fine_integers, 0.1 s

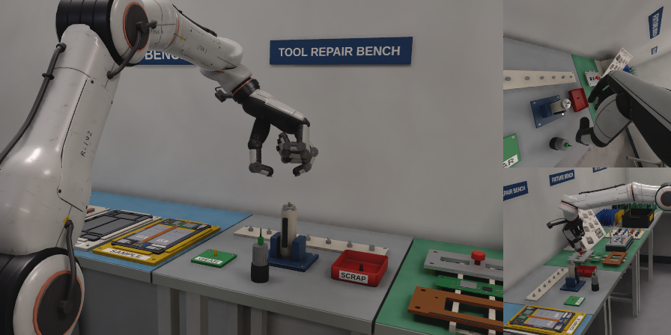R 696 -100 206, -21 -14 -97, 57 -82 0, 25, tips 23 34 154, 24 99 156, 9 61 105, -14 57 94, -30 55 85. Camera -304 -425 422, 91 37 -18, 37 -93 1
69611,-9987,20607,29043,9066,-3838,2544,2308,3351,15430,2381,9907,15600,925,6144,10540,-1410,5695,9415,-2990,5520,8469

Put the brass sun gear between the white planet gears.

68510,-4070,20345,29156,8567,-4425,2565,2305,3361,15429,2378,9914,15595,926,6144,10552,-1419,5699,9418,-3014,5596,8384
